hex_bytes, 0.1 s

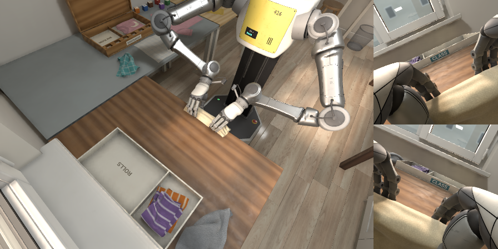R 106 766 597, -4 90 -43, -60 -36 -72, 51, tips 13 18 134, 25 84 136, 7 84 135, -11 84 131. L 194 766 525, -41 90 -12, 59 37 72, 51, tips 13 -18 134, 25 -85 135, 7 -85 135, -11 -85 131. Base. Camera 774, 5 83 56, 100 -6 0

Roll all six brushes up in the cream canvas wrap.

8027F97FF7C28067F49C080181D7F38007F27F38017EF80380080080080A80D7FD8377FA8119BE80E7EC7FD800810800800800800800800800800800800
